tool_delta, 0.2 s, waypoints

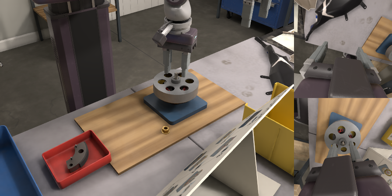R 75 462 743, 1 100 0, 91 -1 -41, 40. L 346 404 961, 1 100 0, -73 1 -68, 94. Base. Camera 596, -1 60 80, 100 2 0

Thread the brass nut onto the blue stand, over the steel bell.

R474504484500500500488 L500500500 B500500500
